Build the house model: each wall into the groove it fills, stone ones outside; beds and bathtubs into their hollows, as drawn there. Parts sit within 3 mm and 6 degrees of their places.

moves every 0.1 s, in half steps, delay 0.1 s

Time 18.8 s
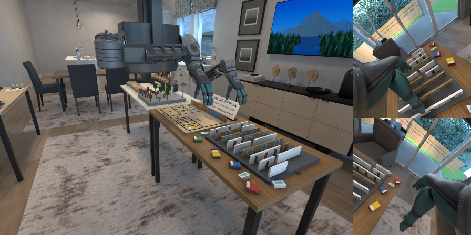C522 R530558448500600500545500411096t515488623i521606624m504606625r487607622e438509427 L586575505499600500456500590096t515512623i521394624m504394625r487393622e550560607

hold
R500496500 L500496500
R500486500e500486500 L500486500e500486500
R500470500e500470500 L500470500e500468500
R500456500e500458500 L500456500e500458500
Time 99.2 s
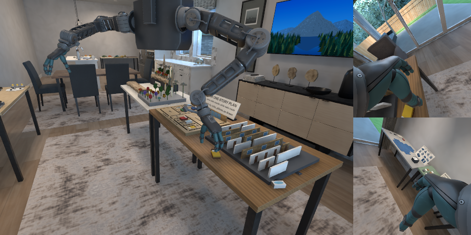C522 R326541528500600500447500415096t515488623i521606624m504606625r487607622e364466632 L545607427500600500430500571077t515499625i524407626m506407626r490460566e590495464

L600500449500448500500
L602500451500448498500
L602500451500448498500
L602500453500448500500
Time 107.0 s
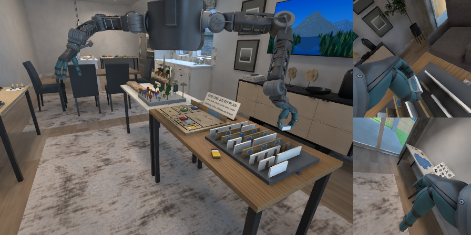C522 R361541497500600500473500404096t515488623i521606624m504606625r487607622e368466608 L639594460501600499402501481045t515487625i524427626m507427626r490457555e634474506

L394506533500538502500t502484498m499510497
L395506535502540502500
L395506537500542500500
L395506537500542500500
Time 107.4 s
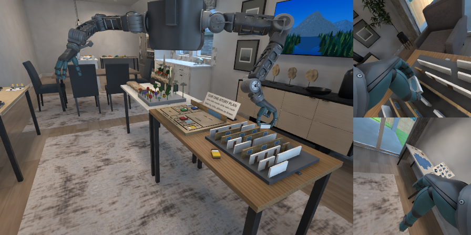C522 R361541497500600500473500404096t515488623i521606624m504606625r487607622e368466608 L617595466500600500400501509045t516487625i524427626m506427626r490457555e634478507

L397506539500540500500
L397506541500540500500
L399506543500540500500t499484497m500509497
L399506545500540500500
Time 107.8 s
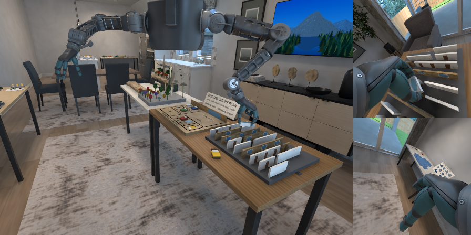C522 R361541497500600500473500404096t515488623i521606624m504606625r487607622e368466608 L594596474501600500408501539045t517487625i523427626m506428626r490457555e633489510

L402506548500540502500
L402506550500540502500
L404506552500540500500
L406506556500540500500
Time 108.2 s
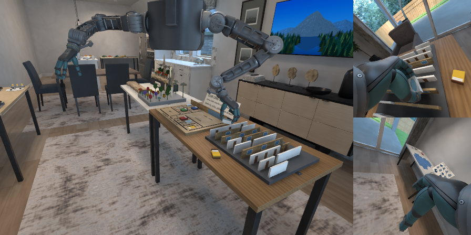C522 R361541497500600500473500404096t515488623i521606624m504606625r487607622e368466608 L570598486501600500426500567045t516488624i523427626m506428625r490457555e628506517

L407506560500540500500e470560523
L409508562500542500500e468556521
L411508564500542500500e466554523
L416508569500540500500e466550525
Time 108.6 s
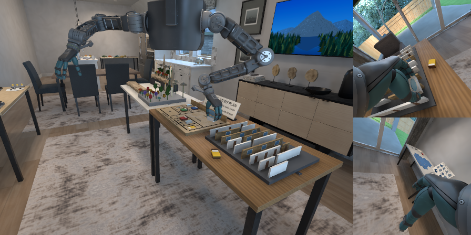C522 R361541497500600500473500404096t515488623i521606624m504606625r487607622e368466608 L550599498501600500450501586045t516488624i523427626m506428625r490457555e621519522

L420506575500540500500e466546525
L422506579500540502500e466542525
L427508582500540502500e466538525
L433508586500540500500e466534525
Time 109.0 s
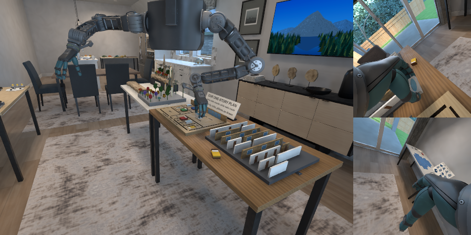C522 R361541497500600500473500404096t515488623i521606624m504606625r487607622e368466608 L533600514501600499478501597045t516488624i523427626m506428625r490457555e613529528

L440508591502540500500
L446508597502540500500
L452506600500542500500
L461506604500542500500
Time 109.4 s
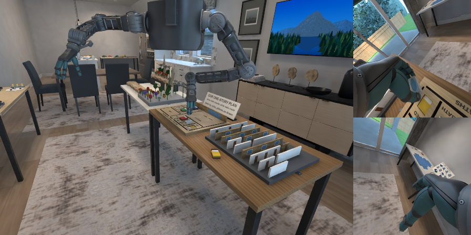C522 R361541497500600500473500404096t515488623i521606624m504606625r487607622e368466608 L520602534501600499508501600045t516488624i523427626m506428625r490457555e607534534

L469506607502540500500e480514522
L477506608502540500500e479514518
L485506608500542500500
L491506609500542500500
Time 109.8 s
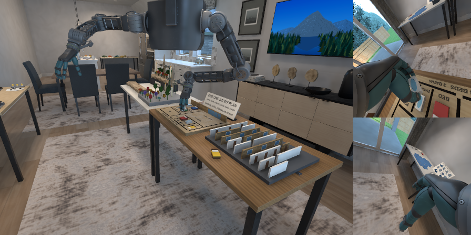C522 R361541497500600500473500404096t515488623i521606624m504606625r487607622e368466608 L514603554501600499534501594045t516488624i523427626m506428625r490457555e603537538

L494506613502540500500
L496506613502540500500e482508524
L495504611502540500500e478510522
L495504609502540500500e476510526
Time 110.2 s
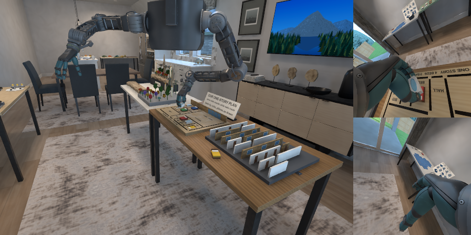C522 R361541497500600500473500404096t515488623i521606624m504606625r487607622e368466608 L512604578500600498561501580045t516488624i523427626m506428625r490457555e599538544

L494506613502540500500e473510532
L494506613500538500500e469508537
L495504611502532500500e466506543
L496504613502528500500
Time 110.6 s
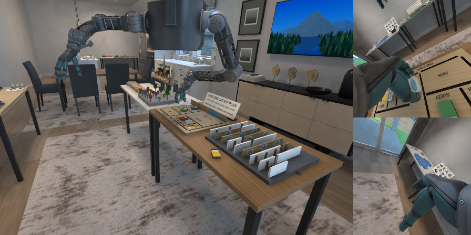C522 R361541497500600500473500404096t515488623i521606624m504606625r487607622e368466608 L511605604500600498583501556045t516488624i523427626m506428625r490457555e591541553

L495506611502522500500
L495510611502516500500
L497528603
L495550589500504500500e448482573
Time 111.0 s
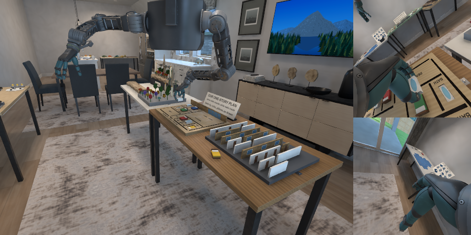C522 R361541497500600500473500404096t515488623i521606624m504606625r487607622e368466608 L510607627500600498590501544045t516488624i523427626m506428625r490457555e582539567

L497572560e449484557
L501580534
L503564510502500500500
L502536502
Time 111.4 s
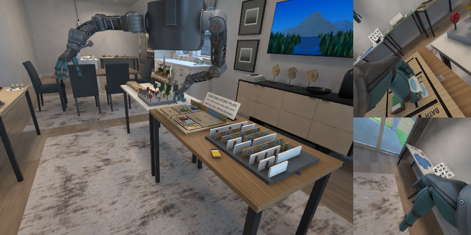C522 R361541497500600500473500404096t515488623i521606624m504606625r487607622e368466608 L509622638499600498590501543045t516488624i523427626m506428625r490457555e571537576

L502514500
hold
hold
hold
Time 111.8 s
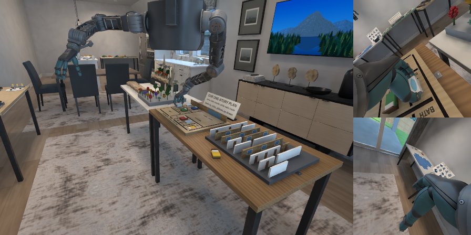C522 R361541497500600500473500404096t515488623i521606624m504606625r487607622e368466608 L509625638499600499590501543045t516488624i523427626m506428625r490457555e570537576

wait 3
L498504498500502500500
L496510496500506500500
L496516496
L498518498
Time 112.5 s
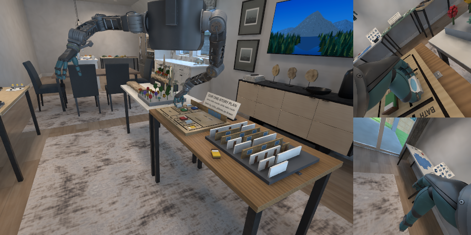C522 R361541497500600500473500404096t515488623i521606624m504606625r487607622e368466608 L509626638500600499591501541045t516488624i523427626m506428625r490457555e570538576

L500514500
L502508500
hold
L500502502
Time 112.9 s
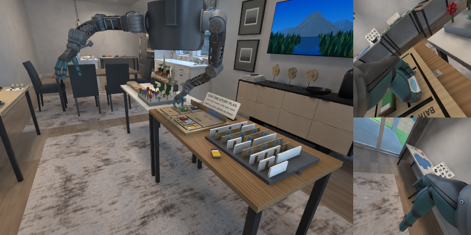C522 R361541497500600500473500404096t515488623i521606624m504606625r487607622e368466608 L509629637499600499591501541045t516488624i523427626m506428625r490457555e568538576

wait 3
Lt500492500i500503499m500505499
Lt500501500i500501500m500501500
Lt500502500i500498500m500498500
Lt500504500i500496500m500496500
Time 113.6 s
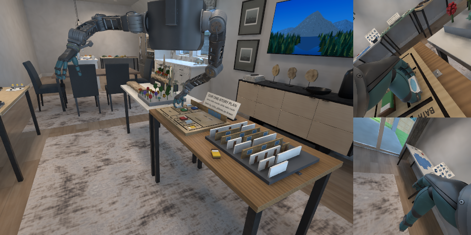C522 R361541497500600500473500404096t515488623i521606624m504606625r487607622e368466608 L509629638499600499591501541047t515489624i523427626m506427625r490457555e568538576

Lt500509500i500485500m500486500r500501503
L500500500i500483499m500485500r500502506
Lt500502500i500484499r500502508
Lt500498500i500495499
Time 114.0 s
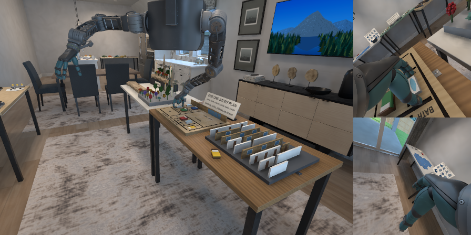C522 R361541497500600500473500404096t515488623i521606624m504606625r487607622e368466608 L509629638500600499591501541070t515497624i523412625m506414625r490459560e568538576

Lt500497500i500502500m500499500r500501504
Li500505501r500500503
L500488498m500501500r500500502
L500470498i500502500
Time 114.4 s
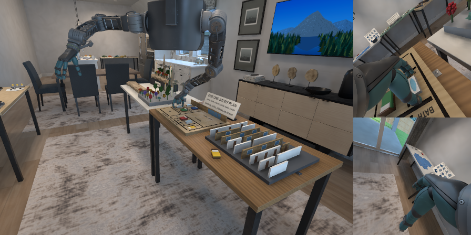C522 R361541497500600500473500404096t515488623i521606624m504606625r487607622e368466608 L509628638499600499591501541068t515494624i523412626m506411625r490460566e569538576

L501444494
L503418488m500501500
L509414465
L519432434e569506442
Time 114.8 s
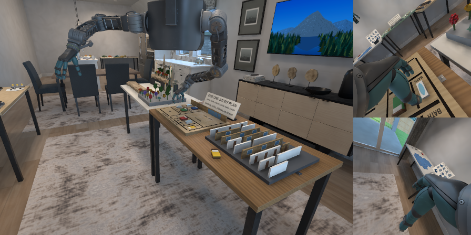C522 R361541498500600500473500404096t515488623i521606624m504606625r487607622e368466608 L509613635500600499591501541067t515494624i523413625m506412625r490460566e580538571

L526458407498502500500e570510422
L527482393
L529496391498504502500
L531502391498506502500
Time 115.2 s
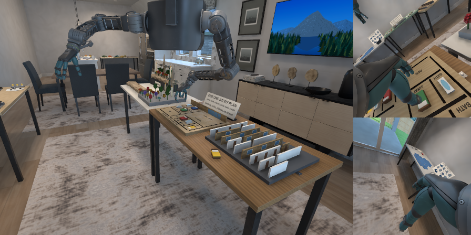C522 R361541497500600500473500404096t515488623i521606624m504606625r487607622e368466608 L515607617500600499592500539067t515494624i523413625m506412625r490460566e591539559

L531502391498508500500e554488407
L529500391500508500500
L529500391500508500500
L531500391500508500500
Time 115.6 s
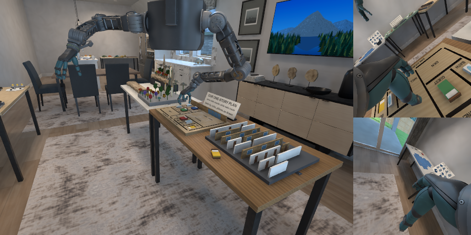C522 R361541497500600500473500404096t515488623i521606624m504606625r487607622e368466608 L522607591500600499594500533067t515494624i523413625m506412625r490460566e607534535

L529500391498510502500e545458418
L527502391498508502500e541454420
L527502393500508500500e540446428
L529500393500508500500e539440435
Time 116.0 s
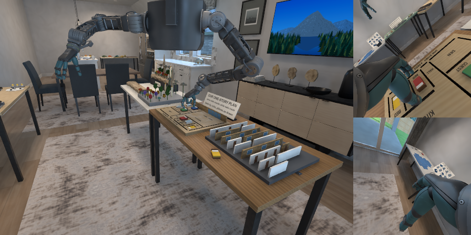C522 R361541497500600500473500404096t515488623i521606624m504606625r487607622e368466608 L529607568499600499596501527067t515494624i523413625m506412625r490460566e616524519

L529500391500508500500
L527500391500508500500
L525500394500510500500
L525500394498510500500
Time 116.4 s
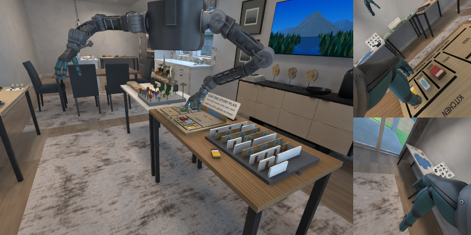C522 R361541497500600500473500404096t515488623i521606624m504606625r487607622e368466608 L535607545500600500598500521067t515494624i523413625m506413625r490460566e623510508

L525500392498508500500
L525500392500508500500
L525500392500508500500e512446473
L525502392500508500500
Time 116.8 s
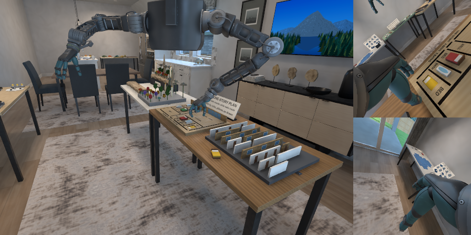C522 R361541497500600500473500404096t515488623i521606624m504606625r487607622e368466608 L539607525500600499599501516067t515494624i523413625m506413625r490460566e627501504

L525502392500508500500
L523500392500510500500
L521500396500510500500
L518502404500508500500
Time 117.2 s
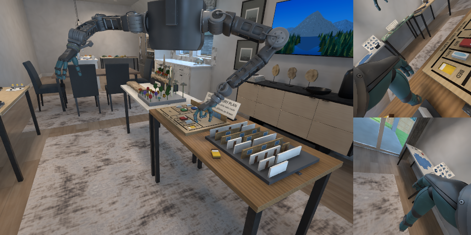C522 R361541497500600500473500404096t515488623i521606624m504606625r487607622e368466608 L545607499499600499600501509067t515494624i523413625m506413625r490460566e628490497

L516502408500506500500
L518502402500506498500
L521500392500506498500
L521500388500506500500
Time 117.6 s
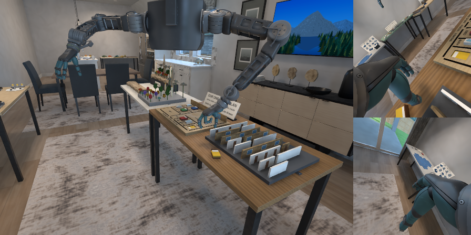C522 R361541497500600500473500404096t515488623i521606624m504606625r487607622e368466608 L549607481500600499600500505067t515494624i523413625m506413625r490460566e624486489

L521506392500506500500
L519520396e467510465
L518540406e472536480
L515564439e473560490
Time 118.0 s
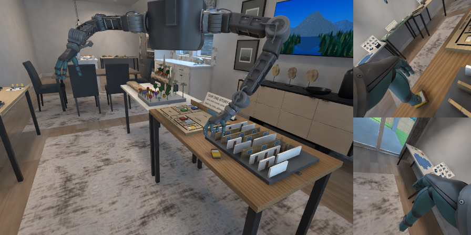C522 R361541497500600500473500404096t515488623i521606624m504606625r487607622e368466608 L554610458500600499600500501067t515494624i523413625m506413625r490460566e617483479

L507574469e472568496
L503558490
L500534496
hold
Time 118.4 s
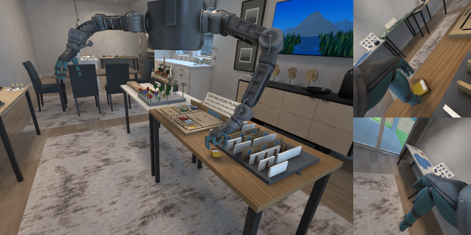C522 R361541497500600500473500404096t515488623i521606624m504606625r487607622e368466608 L555623452500600500600500501067t515494624i523413625m506413625r490460566e610496477

hold
hold
L502500502
hold
hold
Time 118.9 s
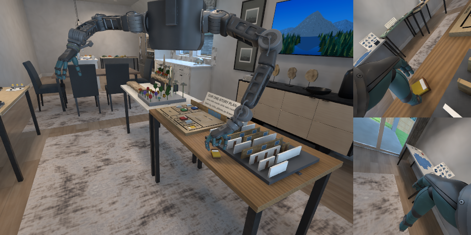C522 R361541497500600500473500404096t515488623i521606624m504606625r487607622e368466608 L555624452500600499600500501067t515494624i523413625m506413625r490460566e611497478

hold
L500520498500500498500t500494500i500506500m500505500
L500540498
L500544500502500498500m500505500
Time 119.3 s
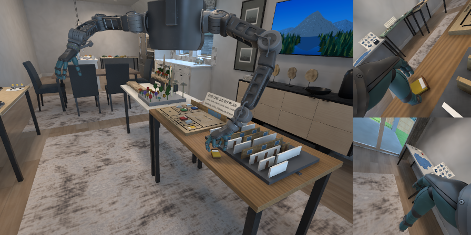C522 R361541497500600500473500404096t515488623i521606624m504606625r487607622e368466608 L556626452501600499600499501061t515492624i523416625m506415625r490460566e610498477

L500534502t500495500i500505500m500505500
L500518498t500496500i500505500m500505500
Lt500496500i500505500m500505500
Lt500496500i500505500m500505500
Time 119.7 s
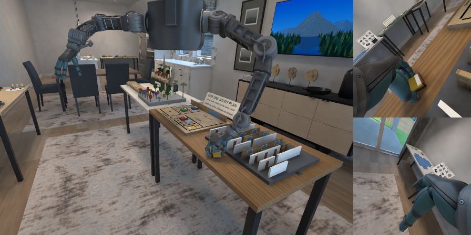C522 R361541497500600500473500404096t515488623i521606624m504606625r487607622e368466608 L555632452501600500600499501049t515486624i523422625m506421625r490460566e606504477

Lt500496500i500505500m500505500
Lt500496500i500505500m500505500
Lt500496500i500505500m500505500
Lt500496500i500504500m500505500
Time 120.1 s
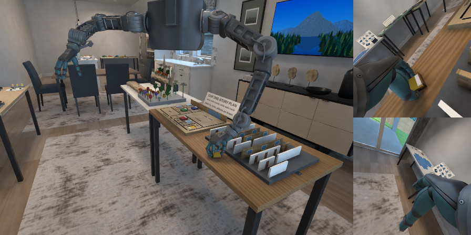C522 R361541497500600500473500404096t515488623i521606624m504606625r487607622e368466608 L555632452501600500600499501039t515482624i523428625m506428625r490460566e606504477

Lt500501500i500499500m500505500
Lt500497499i500501499m500501499
Lt500490498i500504499m500503498r500500498
Lt501484497i499507499m500505498r500500497
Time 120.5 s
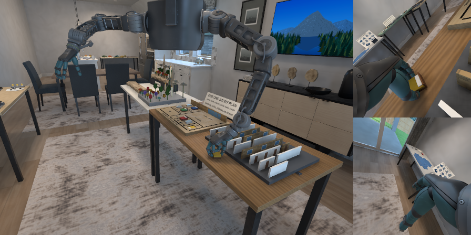C522 R361541497500600500473500404096t515488623i521606624m504606625r487607622e368466608 L555632452501600500600499501037t515481624i524429625m506429625r490460565e606504477

Lm500506498
Lt501486498i499507499m500507498r500500497
Lr500500497
L500498500
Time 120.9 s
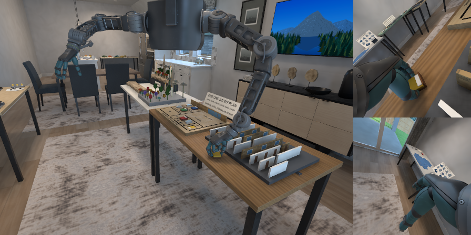C522 R361541497500600500473500404096t515488623i521606624m504606625r487607622e368466608 L555632452501600500600499501036t515480624i523430625m506429625r490460562e606504477

L500482500r500500497
L500462502
L498436504
L493416509r500499498
